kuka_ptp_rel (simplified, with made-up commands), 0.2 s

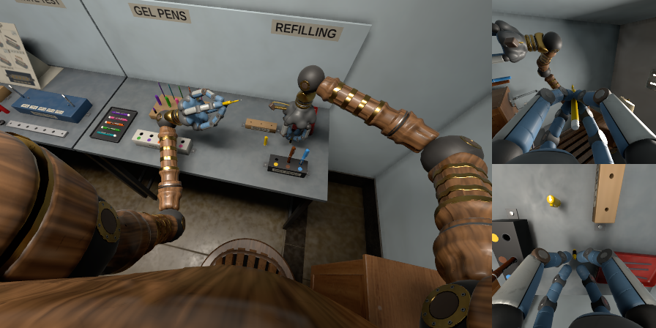R joints 32 67 -90 97 67 -93 109, 671 -71 68, 0 0 -100, 71 -71 0, 21, tips 0 -21 179, 21 0 179, 0 21 179, -20 0 179. L joints 35 10 -14 95 128 -101 156, 560 203 292, -3 -86 50, 68 36 65, 7, tips 0 13 179, 13 0 179, -1 -14 178, -13 0 179. Torso joints 366. Camera 101 15 772, 47 10 -88, 22 -98 0

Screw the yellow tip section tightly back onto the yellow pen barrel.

R: PTP_REL {A1 0.00, A2 -0.88, A3 -0.57, A4 -0.72, A5 -0.96, A6 0.71, A7 -0.47}
R: GRIP(21.3)
L: GRIP(0.0)
